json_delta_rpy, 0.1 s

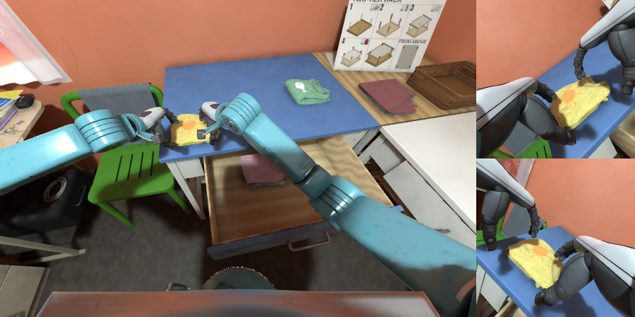R 585 100 846, 13 28 -95, 90 36 23, 82, tips 16 -2 124, 21 95 125, 5 96 125. L 568 212 846, 23 -21 -95, -97 -2 -23, 80, tips 15 0 125, 21 -94 126, 5 -97 125. Base. Head 0 55. Camera 182 0 1253, 57 0 -82, 0 -100 0

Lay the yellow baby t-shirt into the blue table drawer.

{"right": {"position": {"x": 0.1, "y": 2.3, "z": -2.6}, "grip": 0.75, "thumb": {"thumb_x": 0.0, "thumb_y": 1.8, "thumb_z": -0.2}, "index": {"index_x": 0.0, "index_y": -1.5, "index_z": -0.2}, "middle": {"middle_x": 0.0, "middle_y": -5.6, "middle_z": 0.0}}, "left": {"position": {"x": 0.1, "y": 0.7, "z": -2.4}, "grip": 0.71, "thumb": {"thumb_x": -0.1, "thumb_y": -4.9, "thumb_z": -0.3}, "index": {"index_x": 0.0, "index_y": 4.7, "index_z": -0.7}, "middle": {"middle_x": 0.0, "middle_y": 4.8, "middle_z": -0.2}}}
